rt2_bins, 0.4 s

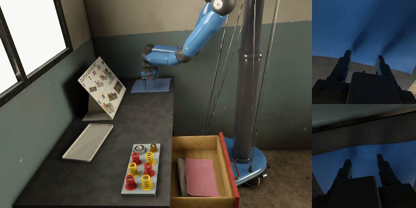R 519 -288 828, -1 0 -100, -100 0 1, 56. L 523 -105 828, 0 0 -100, -100 0 0, 56. Base. Camera 283 1466 1545, 12 -87 -48, -99 -8 -9

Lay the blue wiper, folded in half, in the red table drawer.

0 128 128 120 128 128 128 102 128 128 120 128 128 128 102 128 128 128
